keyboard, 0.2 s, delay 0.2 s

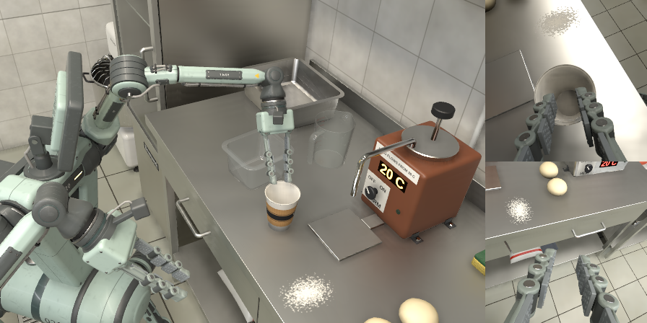R -92 666 507, 71 70 -2, -4 1 -100, 28. L 118 769 919, 13 82 -55, -97 -3 -26, 26. Camera 918, 2 62 78, 100 -3 0

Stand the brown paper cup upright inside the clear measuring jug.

-
